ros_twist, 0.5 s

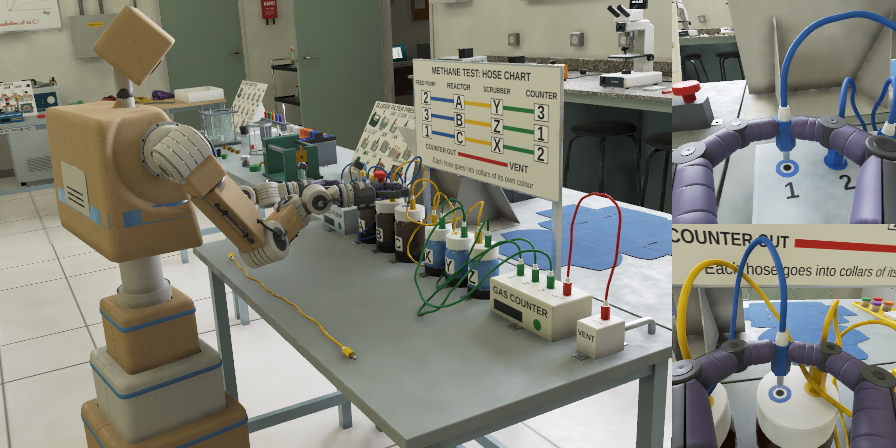R 638 -235 182, 93 -36 -1, -36 -93 0, 7, tips 0 -14 130, 0 10 131. L 705 150 121, 96 -28 0, -28 -96 0, 7, tips 0 13 130, 0 -11 131. Base. Camera -520 -1652 629, 53 80 -28, 82 -57 -7

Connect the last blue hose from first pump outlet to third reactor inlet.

right_twist: {linear: {x: 0.000, y: 0.004, z: 0.001}, angular: {x: 0.00, y: 0.00, z: 0.00}}
right_gripper: {position: 0.000}
right_thumb: {thumb_x: 0.000, thumb_y: 0.000, thumb_z: 0.000}
right_index: {index_x: 0.000, index_y: 0.000, index_z: 0.000}
left_twist: {linear: {x: 0.001, y: 0.004, z: 0.000}, angular: {x: 0.00, y: 0.00, z: 0.00}}
left_gripper: {position: 0.000}
left_thumb: {thumb_x: 0.000, thumb_y: 0.000, thumb_z: 0.000}
left_index: {index_x: 0.000, index_y: 0.000, index_z: 0.000}
cmd_vel: {linear: {x: 0.000, y: 0.000}, angular: {z: 0.000}}
